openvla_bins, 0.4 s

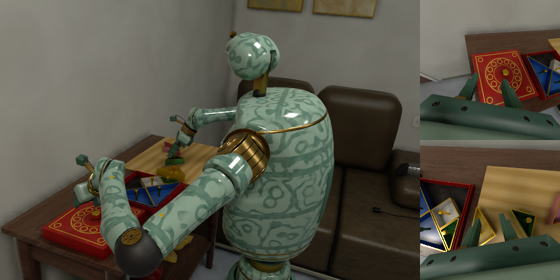R -175 57 1612, -60 74 29, -2 -38 92, 40. L -368 180 1073, -53 45 72, 72 -21 67, 50. Base. Camera 1529, 6 -93 -37

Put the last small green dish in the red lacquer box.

150 114 185 127 153 126 93 128 128 128 128 128 128 115 128 128 128
